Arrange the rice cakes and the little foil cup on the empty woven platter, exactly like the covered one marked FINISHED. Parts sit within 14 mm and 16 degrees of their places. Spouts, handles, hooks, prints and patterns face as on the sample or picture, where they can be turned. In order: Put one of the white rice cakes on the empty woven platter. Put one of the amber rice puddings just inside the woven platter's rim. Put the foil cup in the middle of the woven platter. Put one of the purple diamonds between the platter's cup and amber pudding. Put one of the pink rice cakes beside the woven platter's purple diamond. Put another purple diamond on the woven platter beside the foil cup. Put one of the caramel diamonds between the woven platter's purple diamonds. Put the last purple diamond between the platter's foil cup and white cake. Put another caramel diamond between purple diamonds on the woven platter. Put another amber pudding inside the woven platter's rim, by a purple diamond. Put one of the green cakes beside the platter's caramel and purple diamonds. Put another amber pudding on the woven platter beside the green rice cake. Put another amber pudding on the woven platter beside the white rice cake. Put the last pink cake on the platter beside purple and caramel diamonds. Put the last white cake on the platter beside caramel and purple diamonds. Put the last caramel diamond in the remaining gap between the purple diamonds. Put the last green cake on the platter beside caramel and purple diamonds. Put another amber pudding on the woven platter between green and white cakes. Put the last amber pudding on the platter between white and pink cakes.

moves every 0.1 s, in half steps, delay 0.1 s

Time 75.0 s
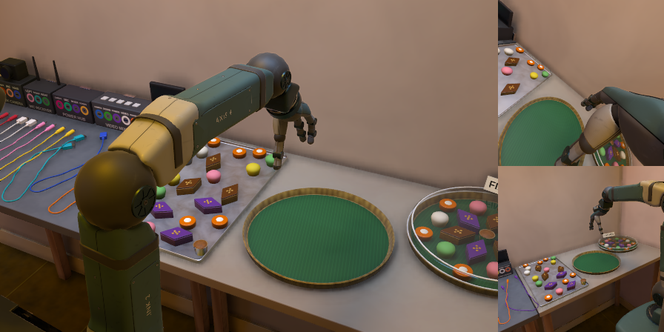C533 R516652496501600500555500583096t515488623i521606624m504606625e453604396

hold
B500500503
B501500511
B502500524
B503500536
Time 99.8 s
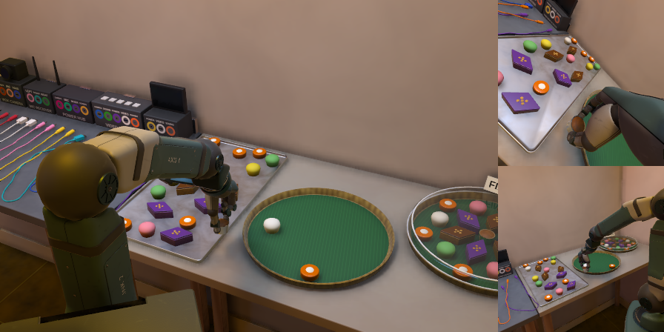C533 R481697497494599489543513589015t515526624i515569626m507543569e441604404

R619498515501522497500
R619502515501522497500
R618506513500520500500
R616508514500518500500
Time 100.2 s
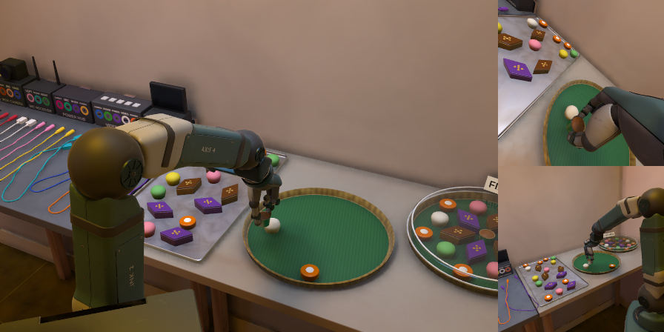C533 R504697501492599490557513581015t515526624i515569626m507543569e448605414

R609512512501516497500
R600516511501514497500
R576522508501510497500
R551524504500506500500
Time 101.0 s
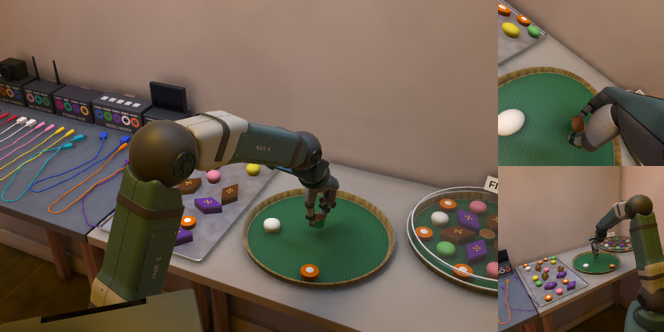C533 R532702505491599491568513572015t515526624i515569626m507543569e464611428

hold
R499514498
R499528496
R499534496
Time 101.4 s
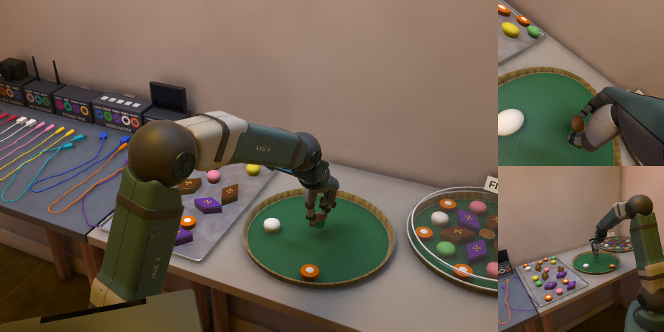C533 R532703505492599491569512572015t515526624i515569626m507543569e464611428

R499530498
R500522500
R500516500t500502500
R498508501t500501500i500499500
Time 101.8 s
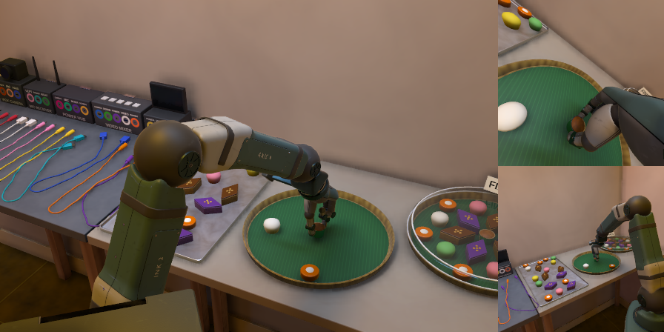C533 R532709504492599491569512572015t515526624i515569626m507543569e465612429

R498504501t500499500i500501500
Rt500497500i500504500
Rt500497500i500504500
Rm500500501
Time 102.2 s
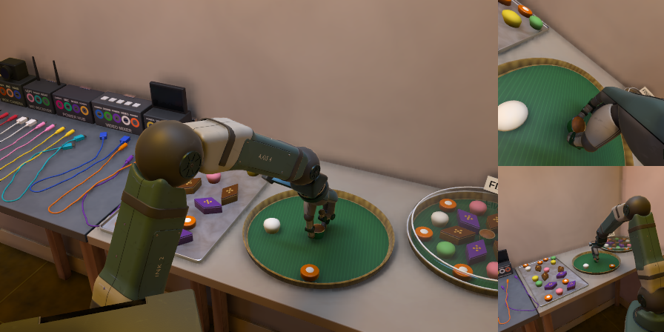C533 R532710504492599491569512572018t515525624i515571626m506543569e466612430

Rt500498500m500500503
Rt500498500m500500504
hold
Ri500499500m500500502
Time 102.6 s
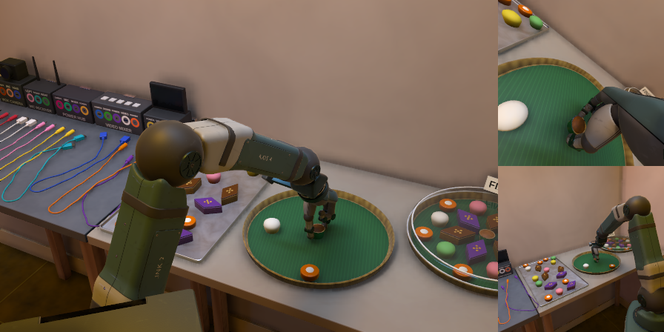C533 R532710504492599491568512572022t515522624i515574626m506543572e466612430

hold
hold
R500490500
R500478500
R500466500
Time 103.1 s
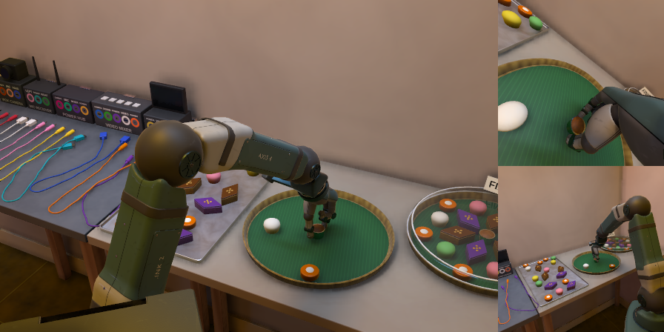C533 R532709504492599491568512572022t515521624i515573626m507543574e466612430

R496460501500500500500t500495501i500505500
R475462507500496500500
R448468515501488497500t500496500
R420476521501482497500
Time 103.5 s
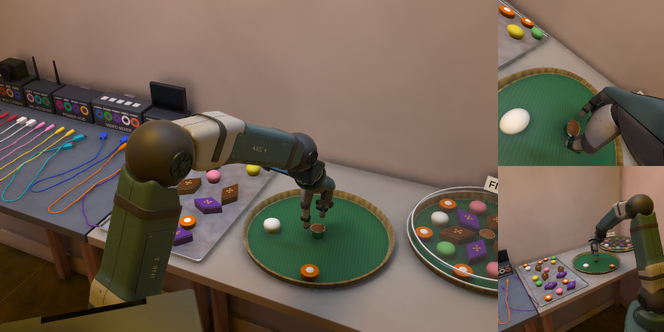C533 R529702505492599491567512573028t515517625i515577626m506543574e463610427

R404482528501478497500
R396488531503478497500
R394492530503476497500
R394494530502476499500
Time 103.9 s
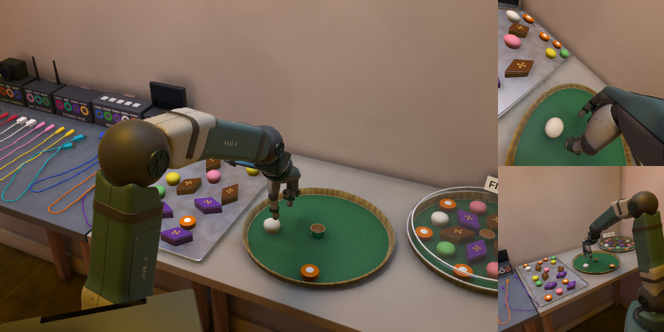C533 R510698510496600492555509583029t515516624i515578626m506543574e455607423

R392496532502474499500
R391498533504474499500
R390500531504474499500
R390500531504474499500
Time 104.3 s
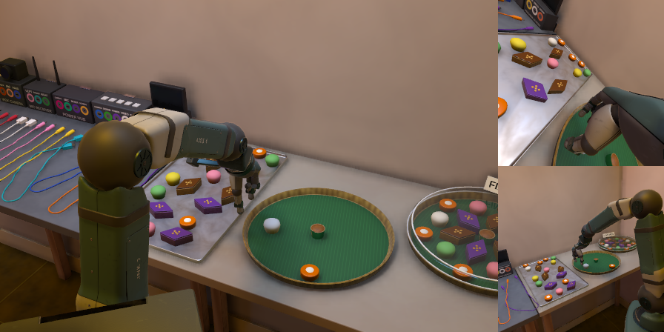C533 R489697516499600493539506592029t515516624i515578626m506543574e449606419

R391502533504472499500
R392504532504472499500
R390506531504474499500
R390508531504474499500
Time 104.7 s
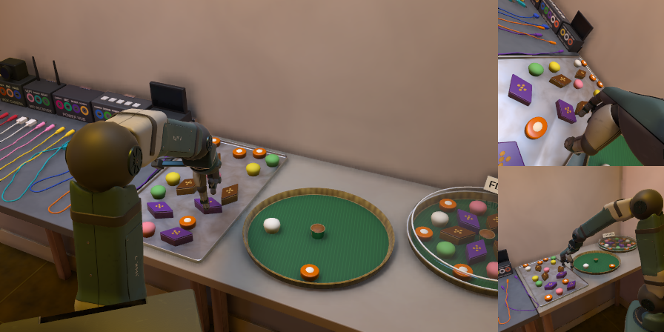C533 R468698523502600496521504598029t515516624i515578626m506543574e445606419

R392508530504474499500
R397512528504476499500
R407514525503478501500
R426518519503484501500
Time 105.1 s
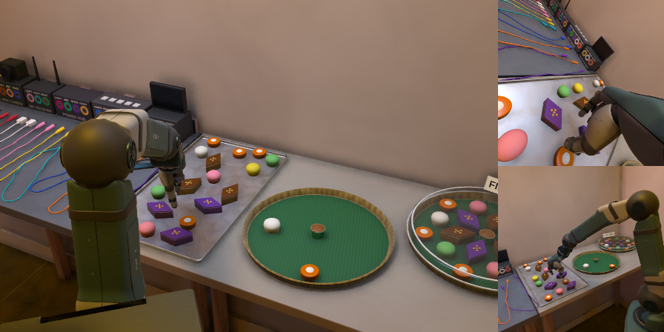C533 R448700528504600499503501600029t515516624i515578626m506543574e443606421

R449520513503490501500
R472514506502494499500
R490506502500498500500
R496500501
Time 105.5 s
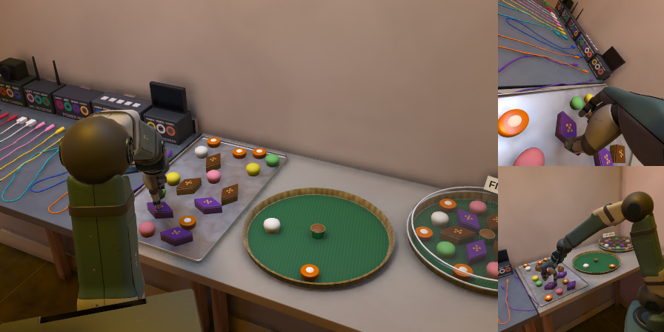C533 R440703531504600500496500600029t515516624i515578626m506543574e441607425

hold
R498502501
R500512500
R500524500
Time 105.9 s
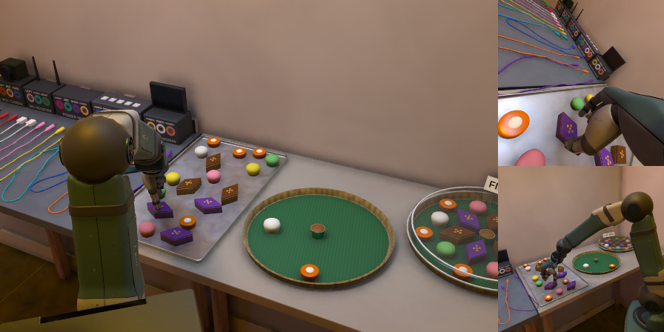C533 R439703531504600500496500600029t515516624i515578626m506543574e441607425

R500530500
R500530500t500506500i500494500
R500522500
R500514500t500506500i500494500
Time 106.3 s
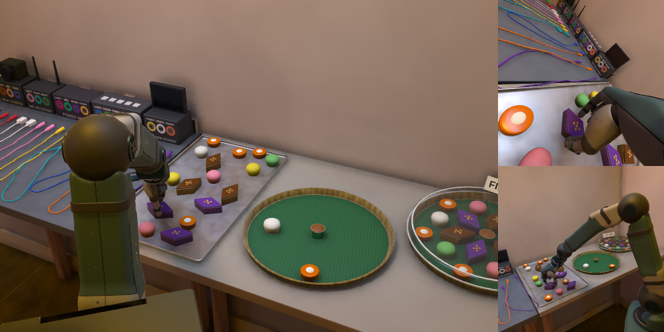C533 R439709531504600500496500600025t515519624i515575626m506543574e441608428

R500506500t500504500i500494500
Rt500501500i500497500
Rt501503499i501495499m500500498
Rm500500497
Rt501506499i501494499m500500497
Rm500500497
hold
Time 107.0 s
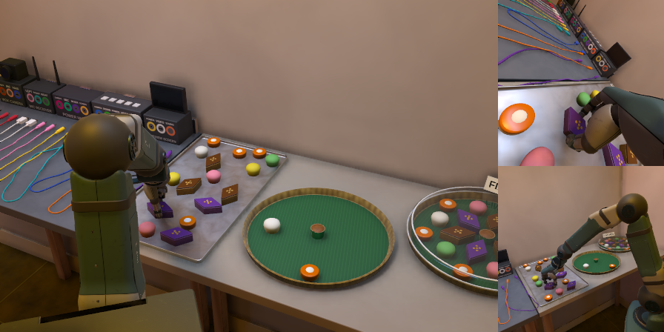C533 R439710531504600500496500600020t515522624i515571626m507543571e441608429

R500492500
R500480500
R500462500
R506452498
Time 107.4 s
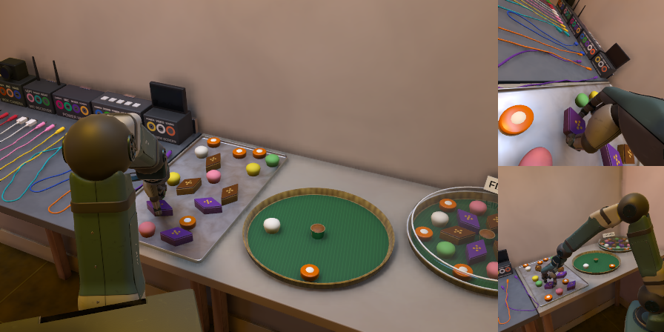C533 R439708531504600500496500600019t515522624i516571626m507543569e441608428

R525456488500506500500
R549466477500512500500
R575476465500518500500
R591482459500522500500
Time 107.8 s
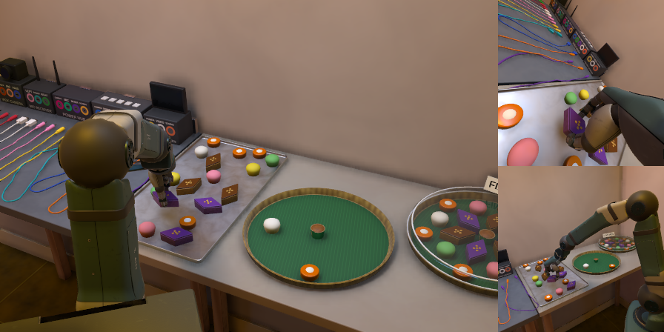C533 R446700528504600500502500600019t515523624i516570626m507543569e442606422

R601488456500524500500
R603492455500524500500
R605496454499526498500
R606498453499526498500
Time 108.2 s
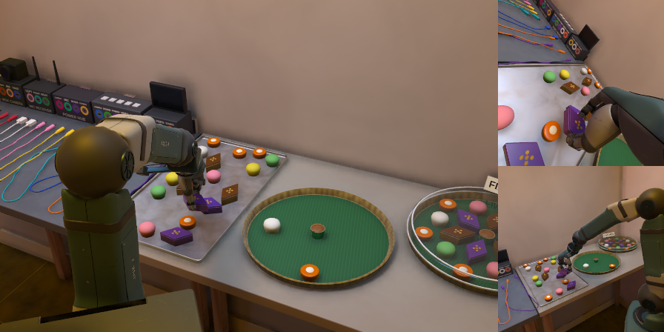C533 R465697519503600500519500598019t515523624i516570626m507543569e443605414

R606498453499526498500
R606498453500528500500
R606500453498528501500
R606502452497528499500
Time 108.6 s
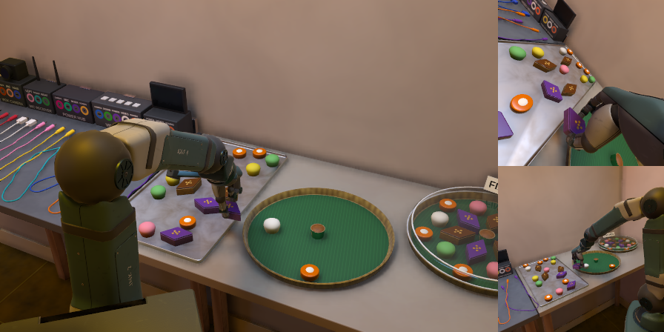C533 R485697510503600499537500593018t515523624i516570626m507543569e444604410

R608504451499526498500
R608504451499526498500
R608506451499526498500
R606510452500526500500
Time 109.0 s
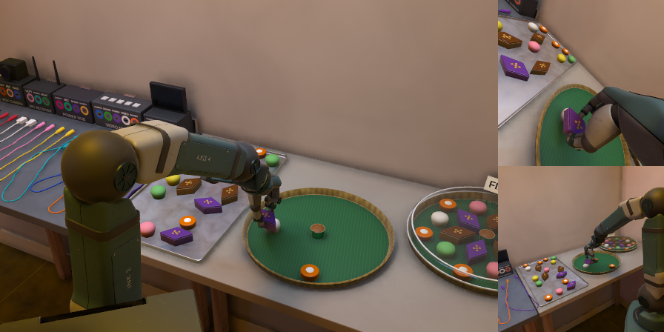C533 R505697500503600498554500584018t515523624i516570626m507543569e446604411

R600512454500524500500
R589516458499522498500
R569518468499516498500
R549520477499510498500
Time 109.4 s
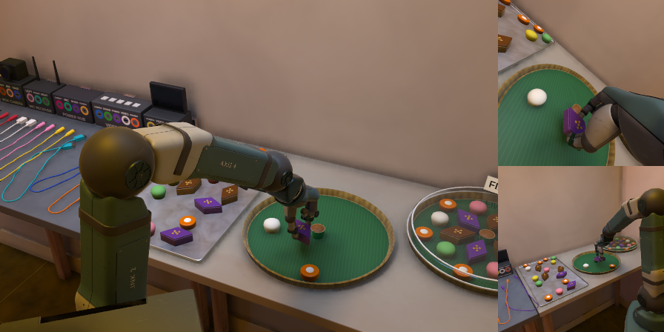C533 R524700492502600497567500574018t515523624i516570626m507543569e451605414

R527514486
hold
hold
hold
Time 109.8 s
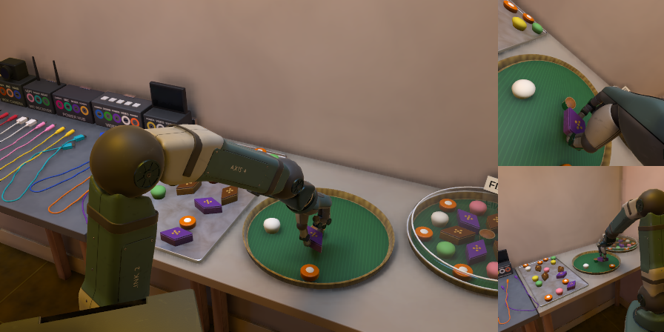C533 R528703490503600497569500572018t515523624i516570626m507543569e454606416

R506514500506510504500
R513528500510520509500
R510534498512526510500
R506530498512526510500
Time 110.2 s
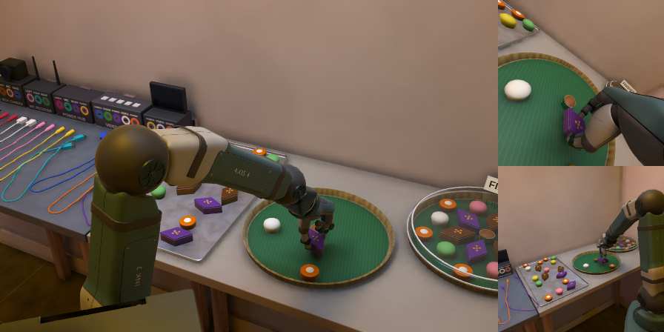C533 R530706490499600501576500566018t515523624i516569626m507543569e455606417

R502522495514526510500
R502516495514526510500
R502508495516526509500
R500504494516524509500
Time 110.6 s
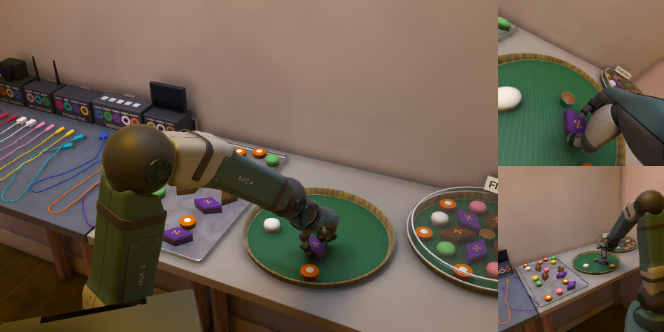C533 R530710490493599513586500551018t515523624i516569625m507543569e457607418

R500506494515522507500
R500504494515522507500
R500504494515522507500
R500504496515522507500t501502500i500497499m500500499
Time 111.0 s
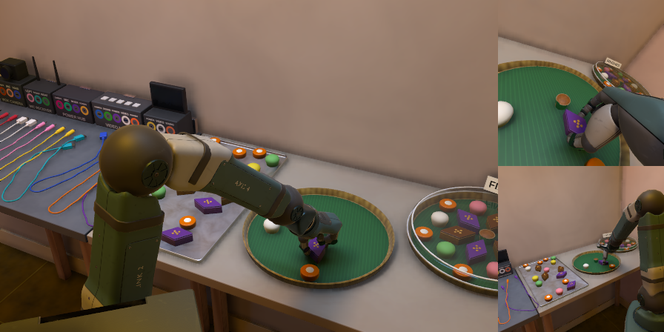C533 R530710489491596525593499536017t514524624i516569625m507543569e456607417

R500504496510514505500t500501500i500499500m500500499
Rt500499500i500501500m500500501
Rt500497500i500504500m500500501
R500500500t500495500i500505500
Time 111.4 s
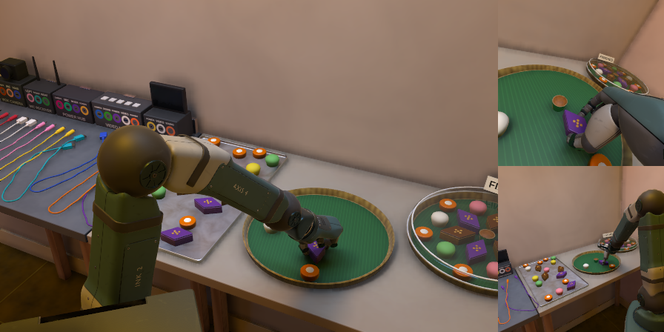C533 R530711489491594532596500528019t514523624i516571626m507543569e456606416

hold
Ri500503500m500500502
Rm500500503
Rt501499500m500500504
R500500500i499500500
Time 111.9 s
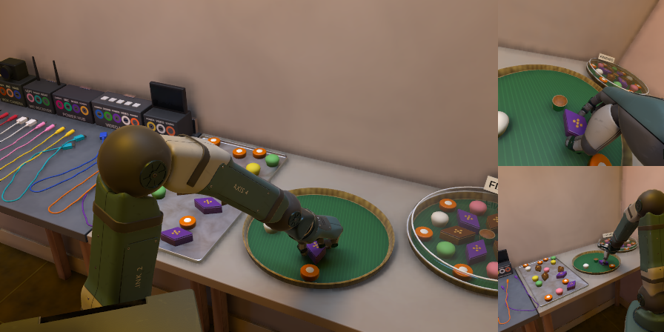C533 R530711489491594532596500528026t514518624i516576625m507543571e456606416

hold
hold
R500490500
R500476500
R500464500m500500501
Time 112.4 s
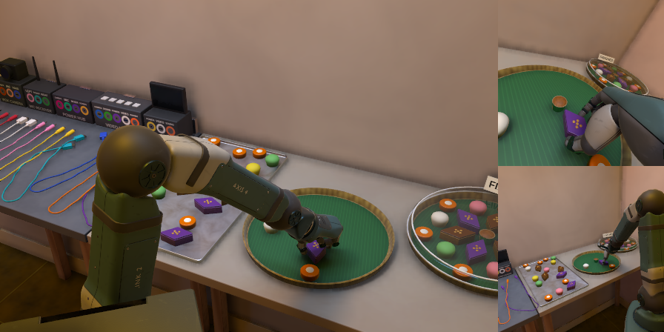C533 R530709489491594532596500528026t515518624i515576625m507543574e456606416

R496460501500498500500t500497500i500503500
R481462505496490500500
R459470511490482497500
R442478517488472496500
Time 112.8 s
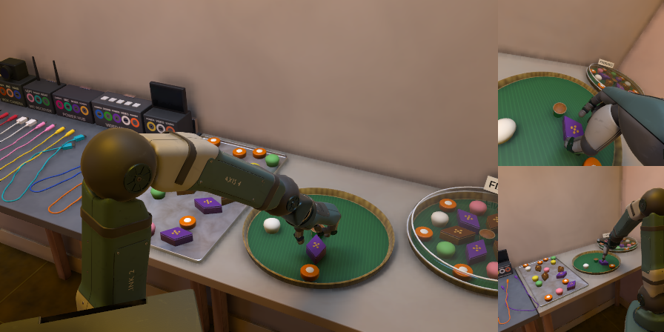C533 R527702489490595530595500532030t515516624i515578625m507543574e451605413

R433484521487468494500
R427488523486466492500
R425492522486464492500
R425494522488464492500
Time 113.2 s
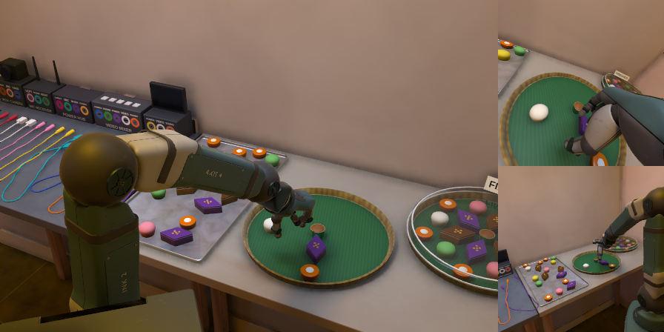C533 R514699493489598518585499553031t515515624i515578625m507543574e446604409

R427496523488464492500
R427496523491464493500
R425498522491464493500
R425498522493464492500
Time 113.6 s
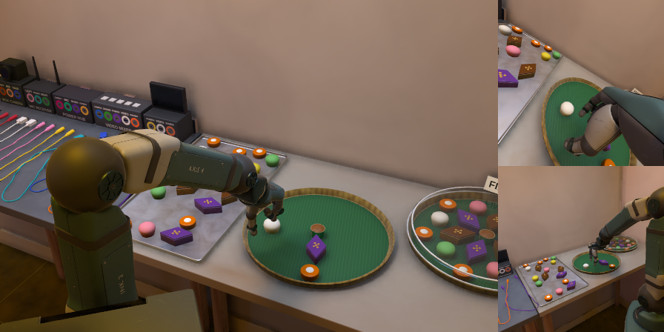C533 R500698496492599508569499573031t515515624i515578625m507543574e442604406

R427498521492464490500
R429498521492464490500
R428498519495464491500
R428498519496464491500
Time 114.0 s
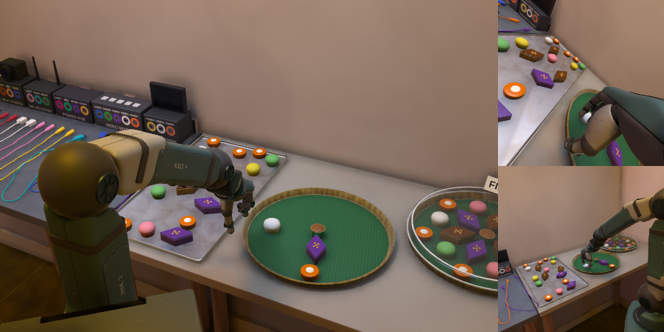C533 R486698500499600501547500588031t515515624i515578625m507543574e440604403

R428500519496464491500
R428502519496464491500
R428502519496464489500
R429502516498464488500
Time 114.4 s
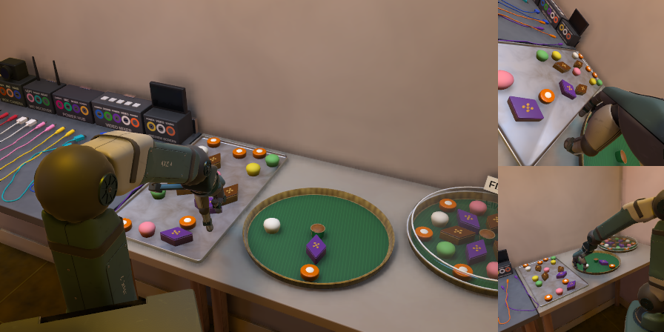C533 R472698503507600498524500597031t515515624i515578625m507543574e440604401

R429502516500464489500
R429504516500464489500
R429504516500464489500
R429506516500464489500
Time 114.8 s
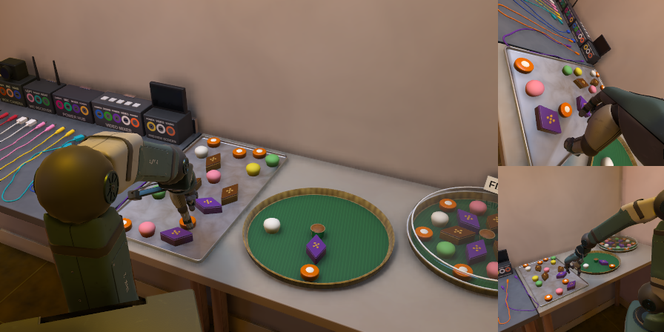C533 R459698506516599500498500600031t515515624i515578625m507543574e440604401

R428506514502464489500
R428506514504464488500
R430508512504466488500
R431510511505468490500
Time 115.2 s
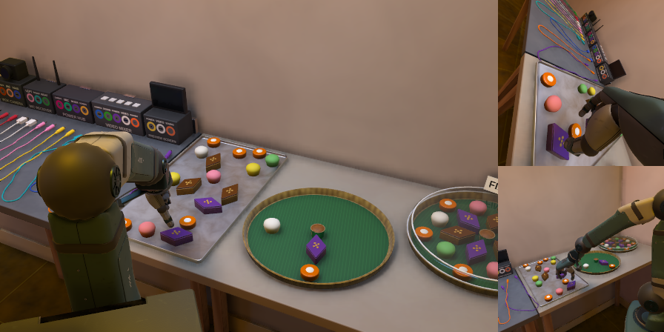C533 R446699510524597507472500596031t515515624i515578625m507543574e441604402

R438514511505470490500
R452516508503476492500
R465518505502484495500
R480510503501492497500
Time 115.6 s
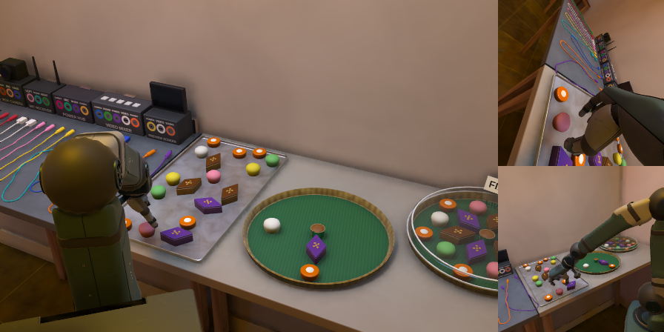C533 R435702512529594515454500589031t515515624i515578625m507543574e441604405

hold
hold
hold
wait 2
R500514500
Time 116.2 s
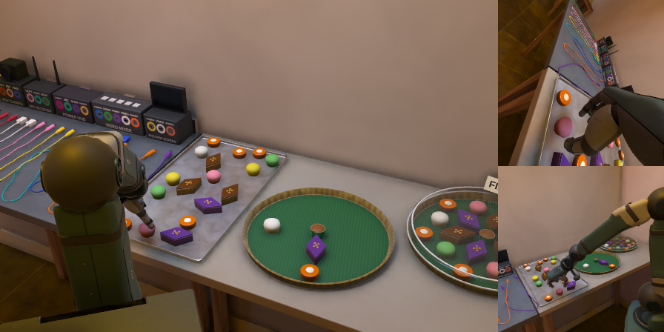C533 R434703512529594516452500588031t515515624i515578625m507543574e441604407

R500526500
R500532500
R500528500t500505500i500495500
R499522498
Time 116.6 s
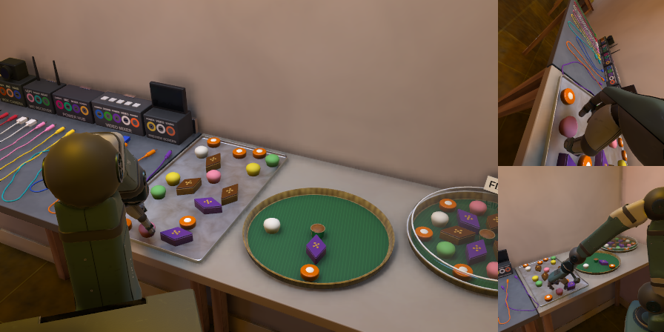C533 R434707512529594516452500588031t515515624i515578625m507543574e441604409

R500514500t500505500i500495500
R500506500t500504500i500495500
R500504500i500495500
Rt500499500i500499500
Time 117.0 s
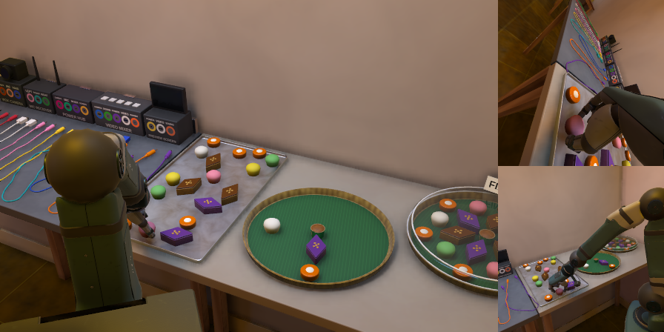C533 R434711512529594516452500588023t515520624i515573625m507543574e440604412

Rt501502500i501496499m500500498
Rm500500497
Rt500504499m500500497
R500498500m500500497
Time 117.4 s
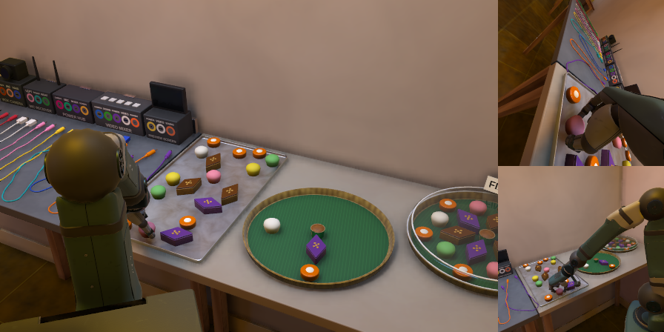C533 R434711512529594516452500588022t515520624i515571625m507543573e440604412

R500488500t500504500m500500497
R500476500
R500464500i500497500
R504456499
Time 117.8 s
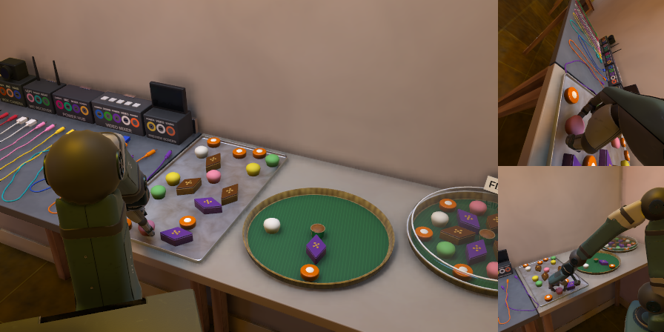C533 R434709512529594516452500588021t515521624i516571625m507543569e441604410

R527458492500506500500
R554466484500514500500t501504499i500495499
R581476476500522500500
R598484471500526500500
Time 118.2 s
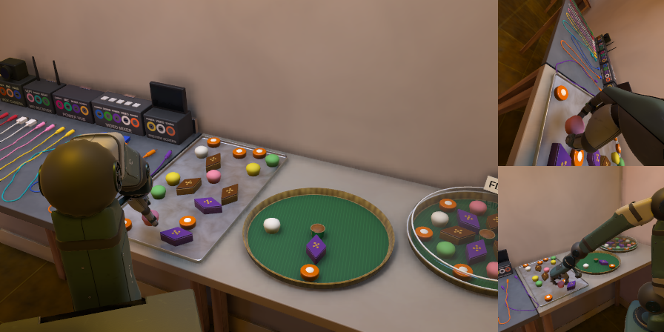C533 R439700510530594515456500590020t515522624i515571625m507543569e441604403

R606490469500530500500
R610492469500530500500
R612494468499530498500
R612496468499532498500
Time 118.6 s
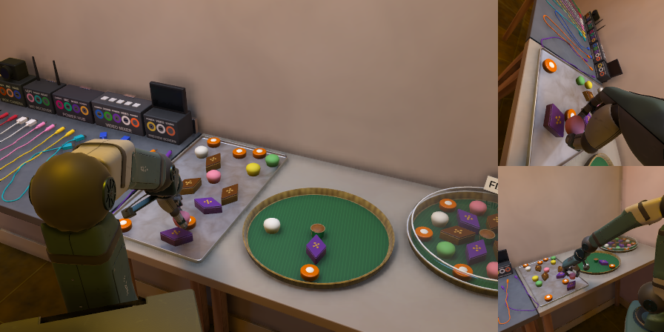C533 R458698504532594509475500597020t516522624i515570625m507543569e440604396

R614498468499532498500
R614498468499532498500
R613500466499532498500
R613500466499532498500
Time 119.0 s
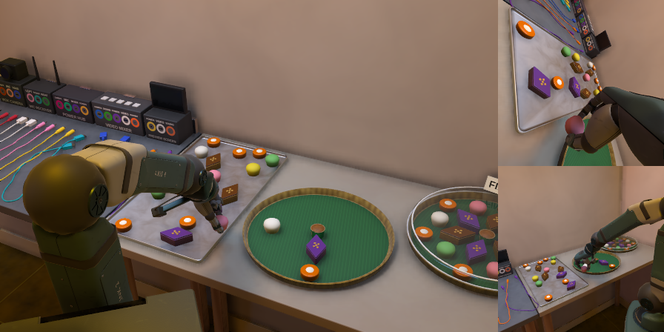C533 R480697498533594501497500600019t516522624i515570625m507543569e438605396

R613502466499530498500
R615504465499530498500
R614504463499528498500
R613504464499528498500t499504500m500501499
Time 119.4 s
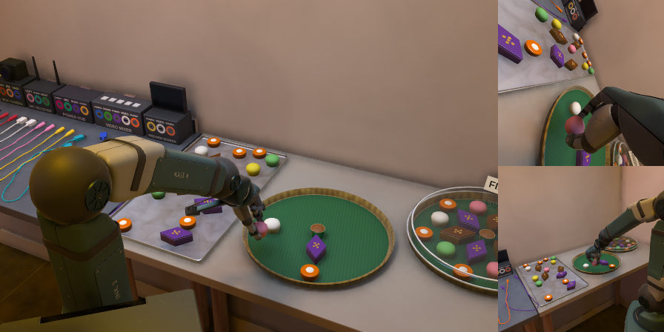C533 R501697491532594494518500598019t516522624i515570625m507543569e439604401

R613506464499526498500
R611510465499526498500
R606514464499524498500
R595516468499520498500
